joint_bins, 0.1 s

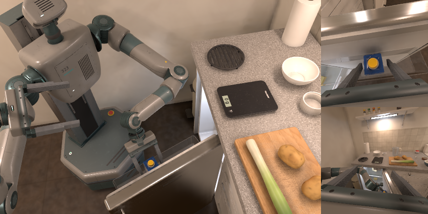R joints 72 50 1 125 -71 88 30, 452 -231 1223, 46 83 -31, 82 -53 -21, 128. L joints 70 10 -82 107 -138 89 69, 608 -108 727, 48 -19 -86, -39 -92 -1, 92. Torso joints 531. Camera 1003 -434 1834, -41 45 -79, 80 60 -8

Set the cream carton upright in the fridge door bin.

128 128 128 128 128 128 128 255 128 128 128 129 128 129 128 183 128
